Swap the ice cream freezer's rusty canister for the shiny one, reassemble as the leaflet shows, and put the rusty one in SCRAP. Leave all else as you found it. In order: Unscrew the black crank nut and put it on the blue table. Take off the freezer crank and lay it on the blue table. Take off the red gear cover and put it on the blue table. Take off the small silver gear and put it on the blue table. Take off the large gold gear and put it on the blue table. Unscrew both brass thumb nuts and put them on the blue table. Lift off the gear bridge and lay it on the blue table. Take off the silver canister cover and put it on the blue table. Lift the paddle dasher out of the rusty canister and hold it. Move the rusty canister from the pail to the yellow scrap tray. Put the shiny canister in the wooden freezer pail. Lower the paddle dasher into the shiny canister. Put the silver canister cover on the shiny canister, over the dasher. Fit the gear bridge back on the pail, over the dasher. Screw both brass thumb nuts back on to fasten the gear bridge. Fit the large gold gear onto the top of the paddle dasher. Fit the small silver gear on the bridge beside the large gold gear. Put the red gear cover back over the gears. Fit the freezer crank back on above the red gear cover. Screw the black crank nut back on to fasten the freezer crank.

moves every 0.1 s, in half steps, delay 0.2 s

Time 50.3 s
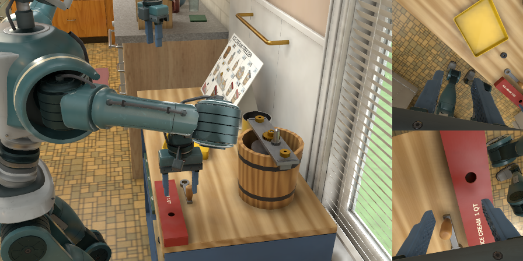C527 R489677494500600500402500482066e507593428 L462606598500600500563500423040e390551615

R573424522499498498495
R571426521
R572426523500500500495
R574428523500500500500
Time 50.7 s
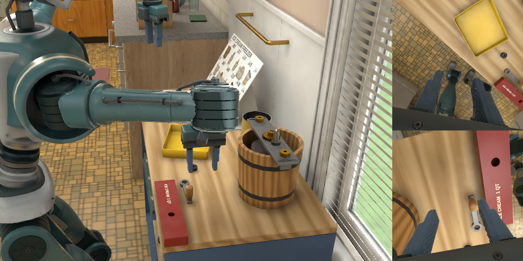C527 R504661499500600500402500481056e506584427 L462606598500600500563500423040e390551615

R579432523500500500495
R580436525
R584440525499500498494e503476536
R587446525e503478545
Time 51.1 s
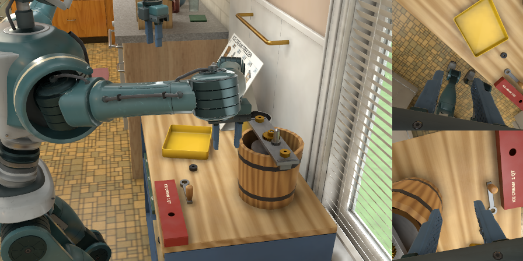C527 R520646503499600500402499481046e506579430 L462606598500600500563500423040e390551615

R591454528501498497495e504484554
R593462528e504494562
R588470527500500500497
R577480524500500500500
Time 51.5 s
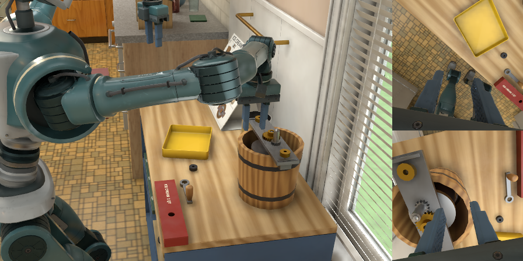C527 R539635508500600500402500480035e507575439 L462606598500600500563500423040e390551615

R556490516
hold
R507500500
R500500500
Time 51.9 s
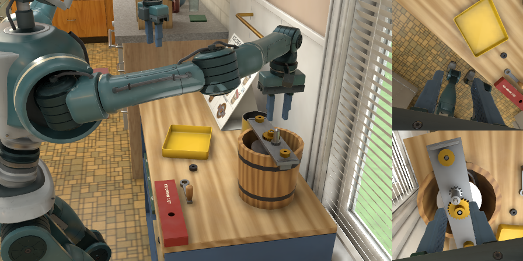C527 R553631512499600500402499480032e507576452 L462606598500600500563500423040e390551615

hold
R500512500
R502530499
R500548500
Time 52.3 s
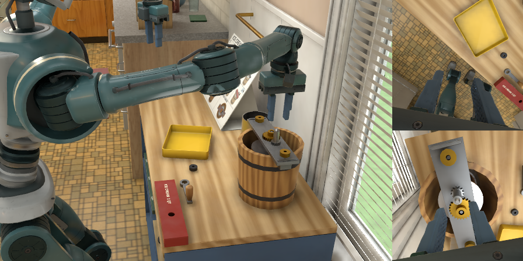C527 R553631512500600500402500480032e507576453 L462606598500600500563500423040e390551615

R500556500
R500550500
R500540500
R500526500
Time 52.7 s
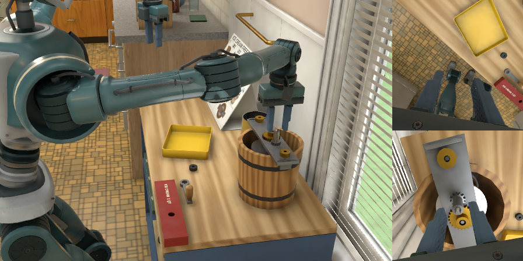C527 R553640512500600500402500480032e508579453 L462606598500600500563500423040e390551615

hold
hold
hold
R500498500499500498468
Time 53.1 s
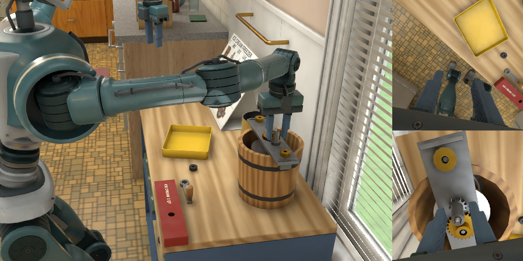C527 R553645512500600500402500480032e508582453 L462606598500600500563500423040e390551615

hold
R500500500
hold
hold
hold
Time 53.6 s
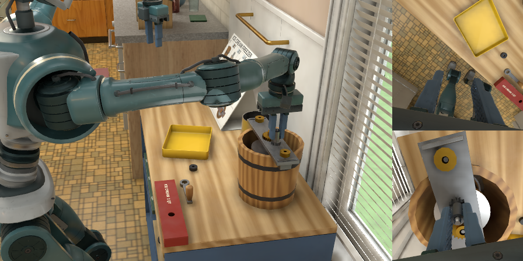C527 R553645512501600499402500480016e508582453 L462606598500600500563500423040e390551615

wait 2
R500478500
R500454500
R500432500
R493428504500498500500
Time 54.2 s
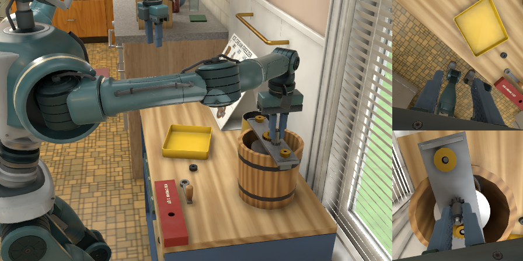C527 R553644512500600499402500480015e508582452 L462606598500600500563500423040e390551615

R463452520500490500500
R428486536501482502500
R411520541500476500500
R409538542500474500500e500500504
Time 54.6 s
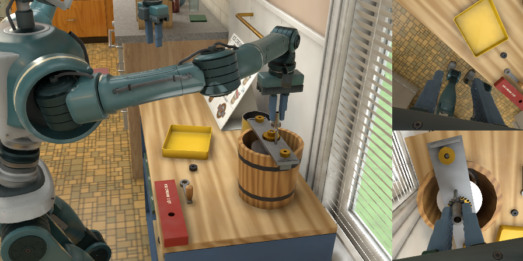C527 R550631514501600500403501478015e507576452 L462606598500600500563500423040e390551615

R409550542501474502500
R412554543501476502500
R417564540501478502500
R427574534500480500500
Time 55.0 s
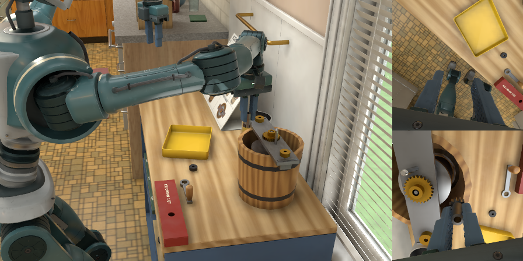C527 R531637523501600500408501460015e507576452 L462606598500600500563500423040e390551615

R438584529500482500500
R445590525500486500500
R449596523501488502500
R452598521501486502500
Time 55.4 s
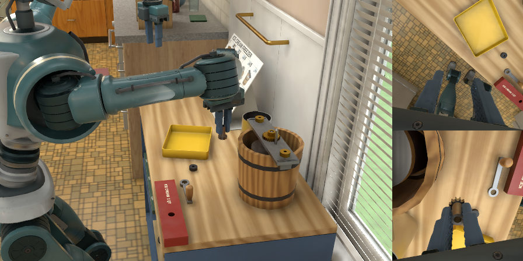C527 R516653531501600500415501447015e508582458 L462606598500600500563500423040e390551615

R455598522500486500500
R457596521500488500500e488546539
R467592515500492500500
R478582511502494499500
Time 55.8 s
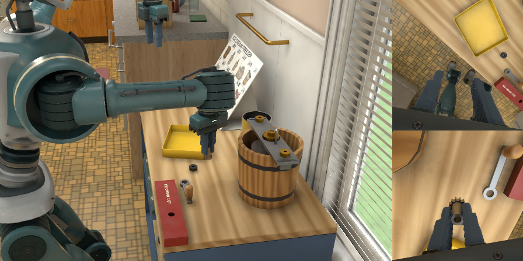C527 R506673536500600500421500439015e507593466 L462606598500600500563500423040e390551615

R490562506
R498542501
R500518500
R500506500
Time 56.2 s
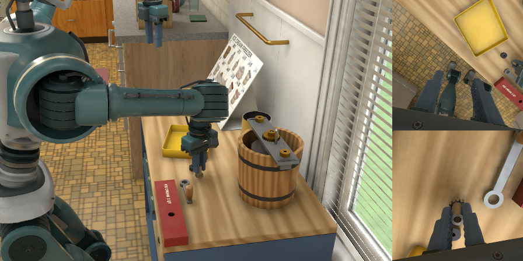C527 R501691539500600500424500435015e505602472 L462606598500600500563500423040e390551615

hold
hold
R500504500500500500517
hold
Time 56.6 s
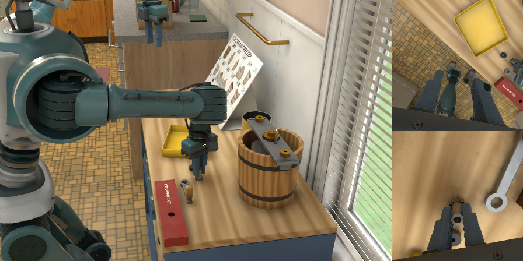C527 R501693539500600500424500435015e504603472 L462606598500600500563500423040e390551615

hold
hold
R502482499
R502452499500502500500
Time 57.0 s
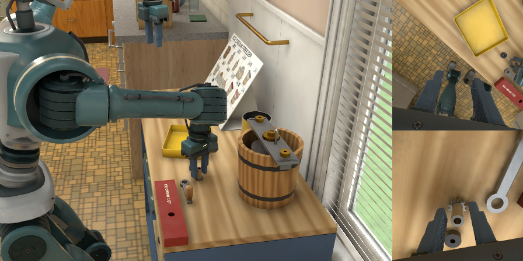C527 R501693539500600500424500435032e504604472 L462606598500600500563500423040e390551615

R512422497500506500500
R527406491500510500500
R542402484498512501503
R549402485498514501500
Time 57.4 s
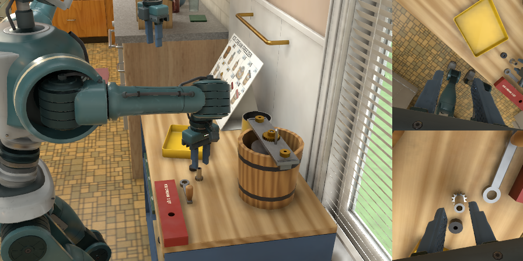C527 R503682538501600500422501437032e505598470 L462606598500600500563500423040e390551615

R551404484500514500500
R551406484500512500500
R559412481500514500500
R569420480500518500500e499460479
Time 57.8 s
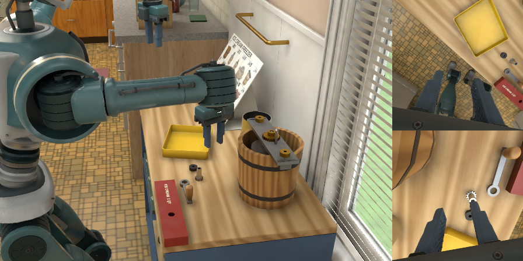C527 R513661534501600500416501445035e508588463 L462606598500600500563500423040e390551615

R580432474500522500500
R589444470500526500500
R594454470498528501503
R597456471498528501500
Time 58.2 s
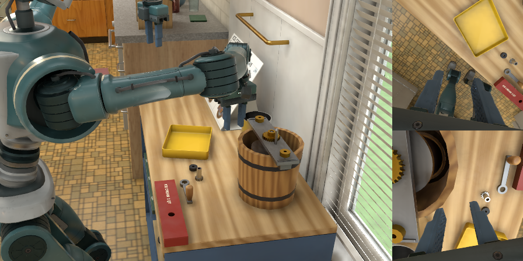C527 R527645529500600500409500458035e508580458 L462606598500600500563500423040e390551615

R590460472499526498500
R577466473499522498500
R552478481499514498500
R524490493
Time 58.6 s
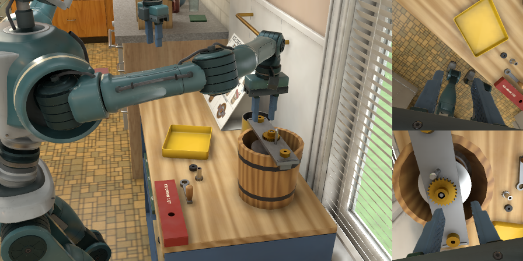C527 R547636523500600500403500476038e507578459 L462606598500600500563500423040e390551615

hold
hold
hold
R500532500
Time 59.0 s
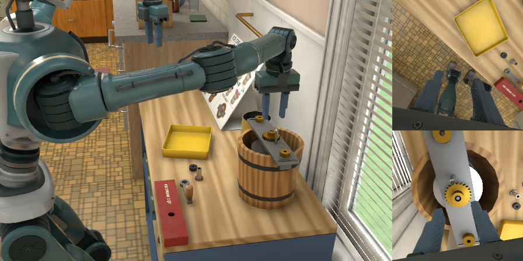C527 R551634521500600499402500480038e507578461 L462606598500600500563500423040e390551615

R500560500
R500568500
R500550500
R498528501
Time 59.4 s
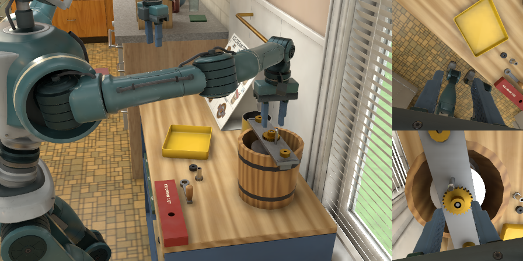C527 R551642521500600499402500480038e507581461 L462606598500600500563500423040e390551615

hold
hold
R500498500500500500462
hold
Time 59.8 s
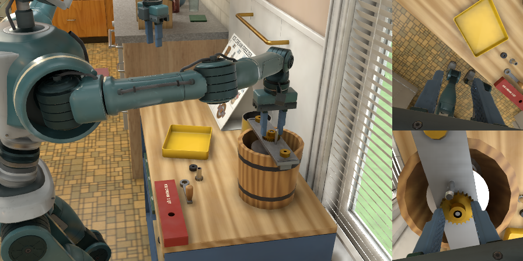C527 R551647521500600499402500480038e508584461 L462606598500600500563500423040e390551615

hold
hold
hold
hold
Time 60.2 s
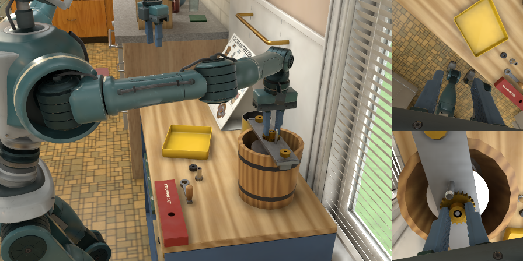C527 R551647521500600499402500480022e508584461 L462606598500600500563500423040e390551615

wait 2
R500476500
R498450501
R489424504502504499500
R471422510500508500500
R441462519500514500500
